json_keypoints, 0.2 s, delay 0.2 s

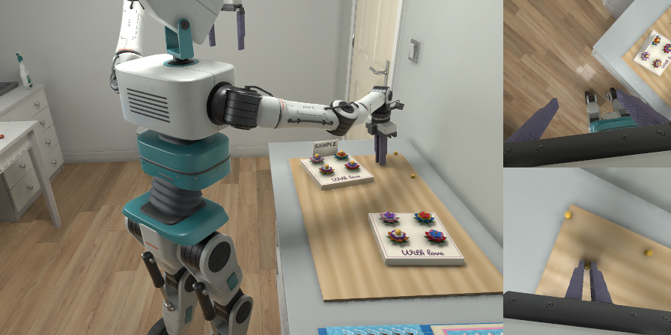R 642 -406 866, 10 -8 -99, -58 -81 0, 13. L 419 135 1280, 0 0 -100, 0 -100 0, 128. Base. Camera -710 -874 1560, 69 56 -46, 61 -79 -3
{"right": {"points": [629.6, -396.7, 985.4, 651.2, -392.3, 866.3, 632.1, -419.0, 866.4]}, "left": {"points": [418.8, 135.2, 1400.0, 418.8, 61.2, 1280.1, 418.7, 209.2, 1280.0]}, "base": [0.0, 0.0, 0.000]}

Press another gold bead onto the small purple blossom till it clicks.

{"right": {"points": [608.7, -406.4, 1000.4, 626.6, -407.2, 881.3, 614.8, -423.6, 881.4]}}
